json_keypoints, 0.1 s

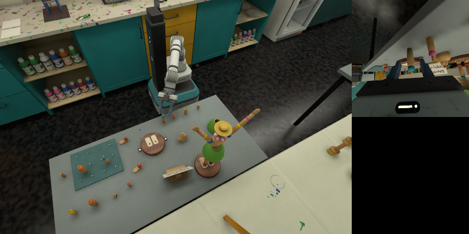R -352 -707 779, -47 -59 -65, 77 -63 2, 50. Base. Camera -549 -1325 1662, 23 52 -82, 92 -39 1
{"arm": {"points": [-295.3, -635.8, 857.7, -379.0, -684.6, 778.7, -324.7, -729.2, 780.0]}, "base": [0.0, 0.0, 0.000]}

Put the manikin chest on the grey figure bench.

{"arm": {"points": [-262.5, -612.0, 885.9, -345.5, -657.9, 804.5, -290.3, -701.3, 802.9]}}
